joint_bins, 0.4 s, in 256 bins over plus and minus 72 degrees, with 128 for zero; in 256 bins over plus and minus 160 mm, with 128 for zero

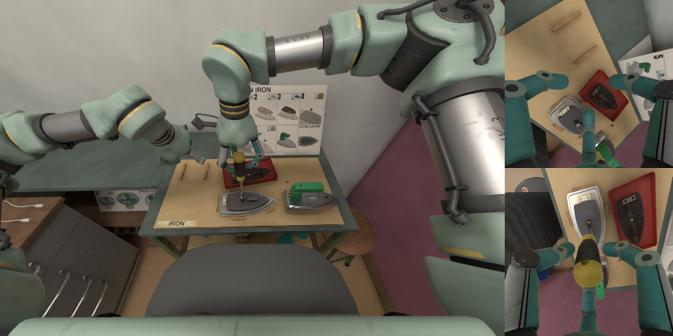R joints 115 8 -100 100 -95 96 -83, 420 35 229, 0 0 -100, 78 -63 0, 42, tips 0 -29 146, 25 14 146, -25 14 146. L joints 92 49 -80 131 -147 112 45, 487 199 196, 48 -3 -88, 88 3 48, 57, tips 0 37 139, 32 -18 138, -32 -18 138. Torso joints 387. Base. Camera 105 2 560, 67 0 -75, 0 -100 0

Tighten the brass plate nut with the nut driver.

130 127 126 128 130 126 47 35 128 136 128 120 124 128 136 123 128 128 128 128 128 128 128 128 103 128 128 128 128 128 128 128 128 128 128 128 128 128
